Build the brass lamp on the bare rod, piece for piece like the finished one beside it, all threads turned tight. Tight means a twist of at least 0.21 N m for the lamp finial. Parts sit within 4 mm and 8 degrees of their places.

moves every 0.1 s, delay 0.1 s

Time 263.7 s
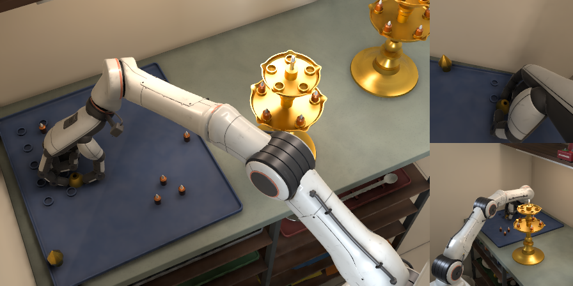C555 R421796426502595468401497485015t524540655i525591656m509561597r486557587l470556578e531724392

hold
Rt501511496m500500496r500501496l500501497
hold
Rm500501497r499501497l500501498
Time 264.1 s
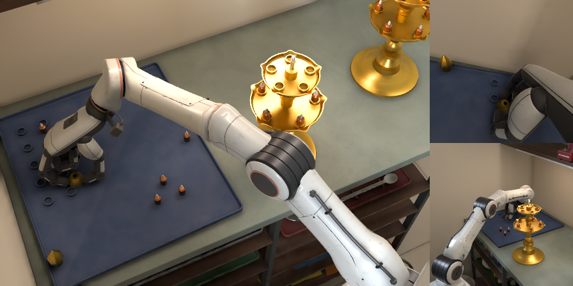C555 R421796426502595468401497485015t524540655i525591656m509562591r486558581l469558574e531724392

R501498499
R501496499m500502498r499502499l500501499
R501494500
R501492500
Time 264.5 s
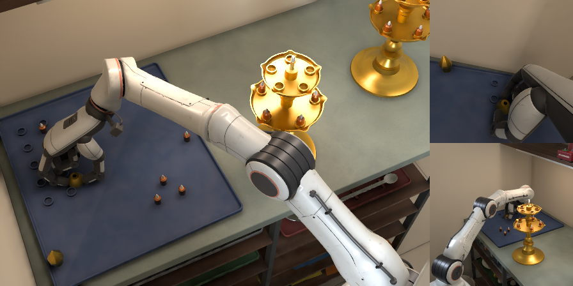C555 R420794426502595468401497485016t524540655i525591656m509564589r485560580l469559572e531724392

R502491500
R501490500
R501489500
R501490500
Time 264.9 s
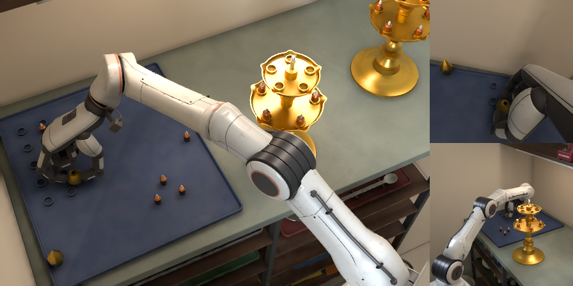C555 R421791426502595468401497485016t524540655i525591656m509564589r485560580l469559572e532723392

R501493499
hold
hold
hold
R502487500
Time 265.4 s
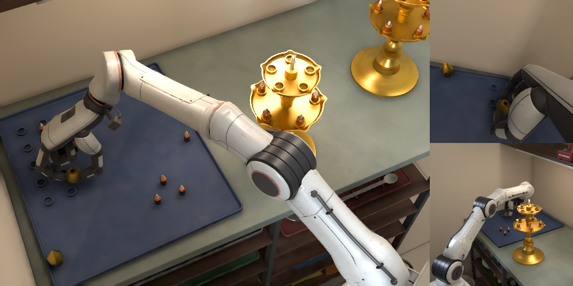C555 R421790426502595468401497485016t524540655i525591656m509564589r485560580l469559572e532723392

R503476500
R508468502500501500500
R515466503500503500500
R526465505500505500500
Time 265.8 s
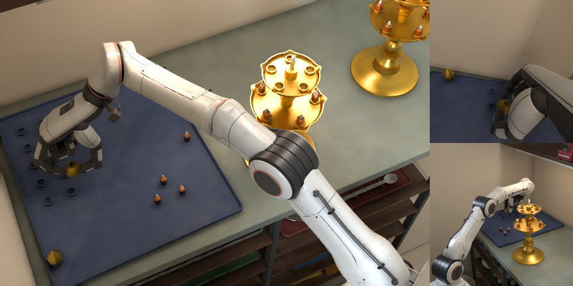C555 R423780426502595467401497487016t524540655i525591656m509564589r485560580l469559572e535719390

R536467506500507500500
R541469508500509500500
R542469508500509500500
R543469508500509499500
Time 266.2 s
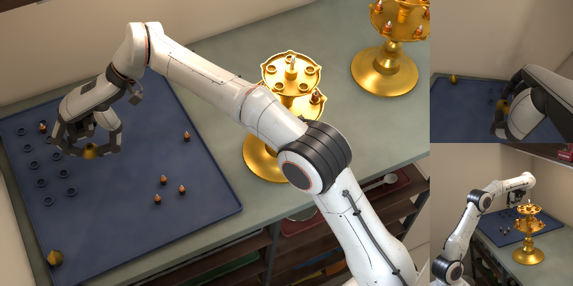C555 R438766429497595468400496499016t524540655i525591656m509564588r485560580l469559572e550703383

R543469508500508499500
R543468509500508499500
R542469509500509499500
R542469508499509499500
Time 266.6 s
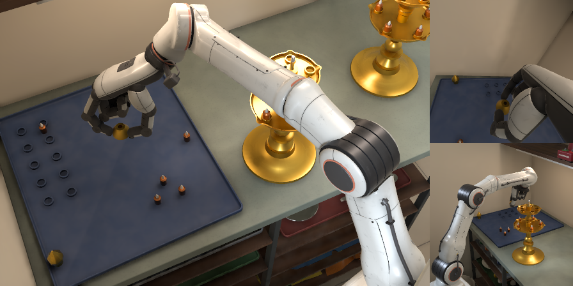C555 R458751434491594468401496515016t524540655i525591656m509564588r485560580l469559572e564694375

R543468508500508499500
R543468508500508499500
R543468508500509498500
R543469508500509498500
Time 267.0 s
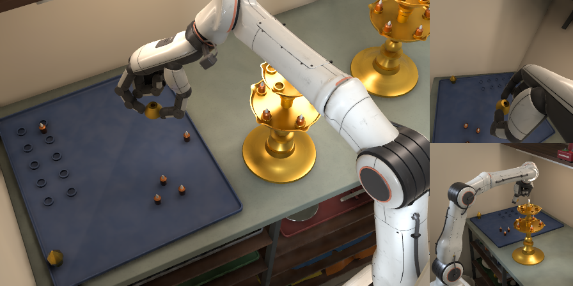C555 R474739437487594470404496527016t524540655i525591656m509564588r485560580l469559572e576688366

R542469508500508499500
R542469508499508499500
R543468509499509499500
R543468509500509499500
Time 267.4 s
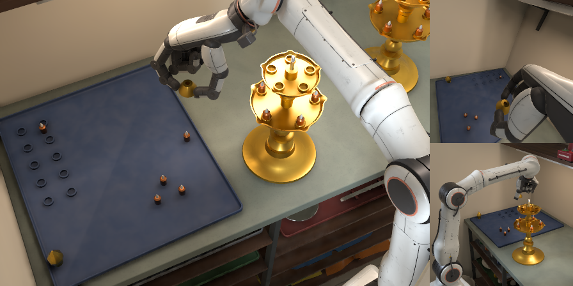C555 R492726440483594471408496540016t524540655i525591656m509564588r485560580l469559572e583686359

R543469508500508499500
R544471508500508498500
R545472509500509499500
R545476509500509499500
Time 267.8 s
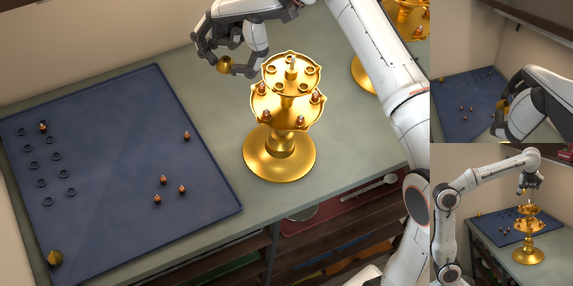C555 R511713444480594474415496552016t524540655i525591656m509564588r485560580l469559572e587685353

R547480510499509499500
R550484510499509499500
R550490510500508498500
R551496510500508498500
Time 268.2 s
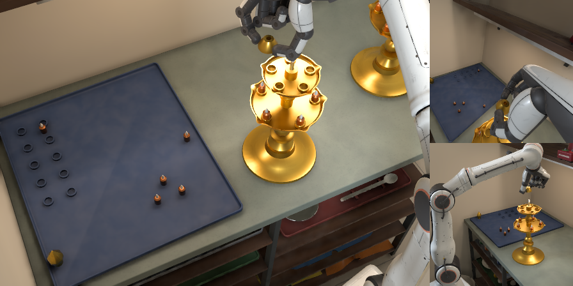C555 R534704449476594478424496565016t524540655i525591656m509564588r485560580l469559572e589685350

R548502510499508499500
R542505509499507499500
R532505506500505499500
R516506501500503498500
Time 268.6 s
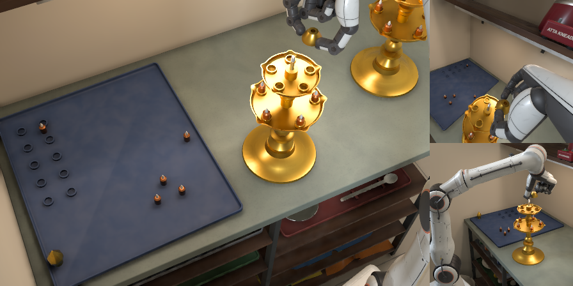C555 R552706452473594480432496573016t524540655i525591656m509564588r485560580l469559572e589685348

R503506498
R492505495
R486504494500500499500
R489502495
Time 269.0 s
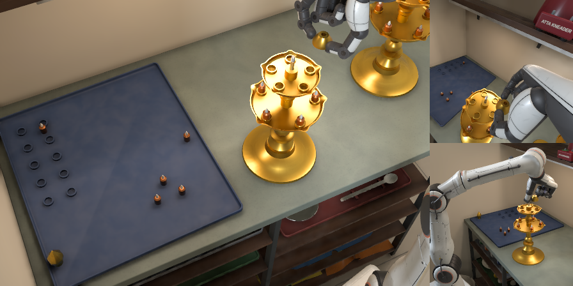C555 R550708451474594480433497574016t524540655i525591656m509564588r485560580l469559572e589685345

hold
hold
hold
hold
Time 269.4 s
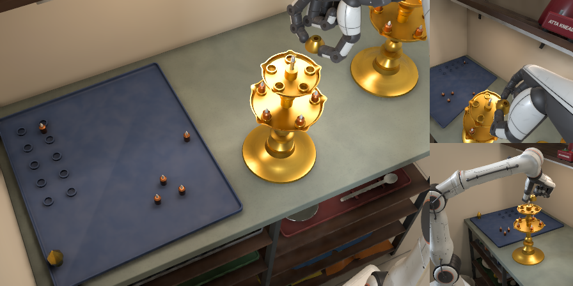C555 R549709450474595480433497574016t524540655i525591656m509564588r485560580l469559572e589685344

hold
R500500500
R499500500
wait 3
R491500496
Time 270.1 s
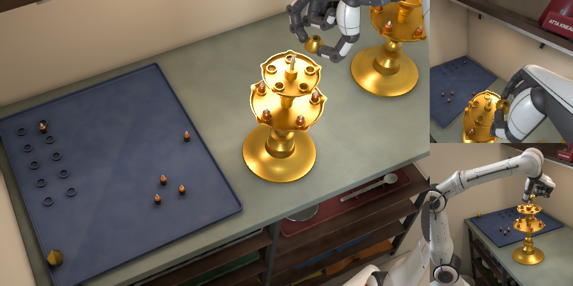C555 R548709450474595480433497574016t524540655i525591656m509564588r485560580l469559572e589685344

R483500493
R480500492
R482500492
R488502495
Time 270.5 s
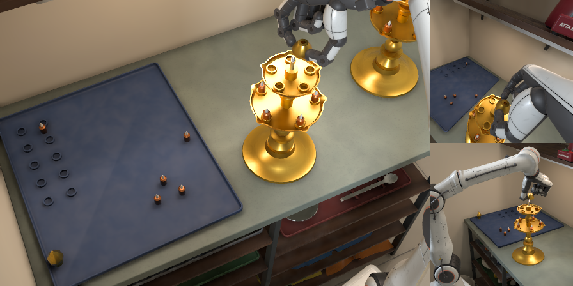C555 R540709447475595480433498574016t524540655i525591656m509564588r485560580l469559572e590685342

R495504498
R499504499
R500504499500500501500
hold
